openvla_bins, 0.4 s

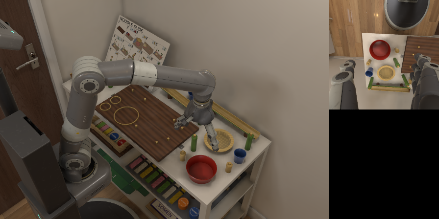R 136 99 1445, 0 70 71, -70 -51 50, 152, tips 0 -92 176, 30 90 178, 0 90 178, -30 90 178. Base. Camera 1371, 0 -70 -71

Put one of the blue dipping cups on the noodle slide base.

128 121 128 128 128 128 255 128 131 128 128 125 128 128 125 128 128 125 128 128 128 128
